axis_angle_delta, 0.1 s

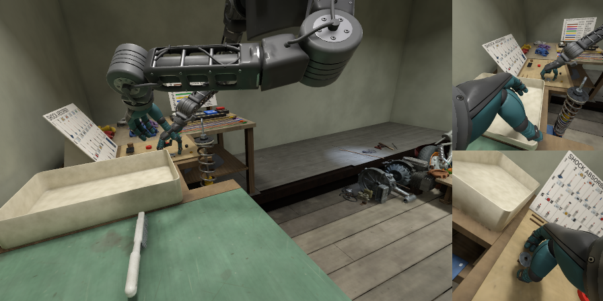R 426 -218 847, 0 0 -100, 100 0 0, 51, tips 15 14 124, 24 80 125, 6 80 126, -10 40 66. L 480 128 1032, -43 -25 -87, -51 86 0, 91, tips 15 6 124, 21 -99 125, 4 -100 125, -13 -99 121. Base. Camera 517 737 1182, -33 -88 -35, -93 37 -7

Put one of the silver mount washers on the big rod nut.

right position: 0.0 0.0 -0.8; rotation: 0.12 -0.88 -0.46 0.1; gripper: 5.1; thumb: 0.0 0.0 0.0; index: 0.0 0.0 0.0; middle: 0.0 0.0 0.0; ring: 0.0 0.0 0.0
left position: 0.0 0.0 0.0; thumb: 0.0 0.0 0.0; index: 0.0 0.0 0.0; middle: 0.0 0.0 0.0; ring: 0.0 0.0 0.0
base: 0.0 0.0 0.0
